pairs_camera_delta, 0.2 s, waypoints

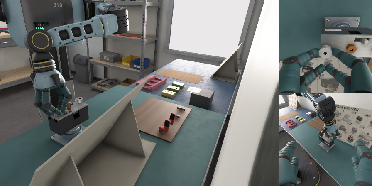R -517 -136 497, 83 37 41, 21 47 -86, 112, tips 19 -66 131, 19 66 131, -19 66 131, -19 -66 131. L -270 57 604, 12 95 30, 54 -32 78, 21, tips 19 18 131, 19 -19 132, -19 -8 128, -19 7 128. Base. Camera 460, 4 -91 -42

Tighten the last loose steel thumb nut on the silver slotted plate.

R: position x=+0 y=+0 z=+0 | L: position x=+1 y=+0 z=+1 rotation rx=+0.3 ry=-4.1 rz=-1.9 grip=+6 thumb thumb_x=+0 thumb_y=+4 thumb_z=-1 index index_x=+0 index_y=-4 index_z=-1 middle middle_x=+0 middle_y=-5 middle_z=+0 ring ring_x=+0 ring_y=+4 ring_z=+0 | base forward=+0 left=+0 turn_left=+0.0
